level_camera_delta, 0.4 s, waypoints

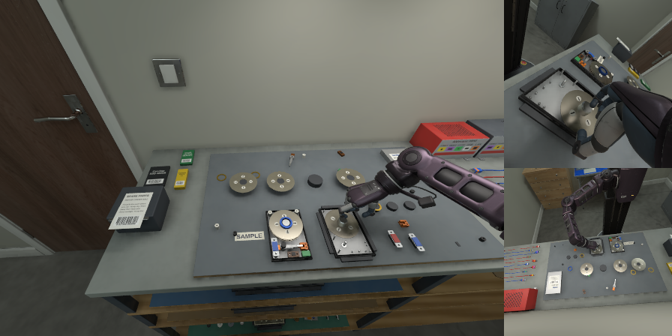R 280 486 325, -1 100 -6, -100 -1 -6, 26, tips 13 12 91, 13 66 92, 5 36 57, -8 35 50, -18 34 46. Base. Camera 1368, 0 68 73, 100 0 0

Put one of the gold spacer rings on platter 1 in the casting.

R500496500500500500499t500501500i500500499m500500506r500499505l500499504
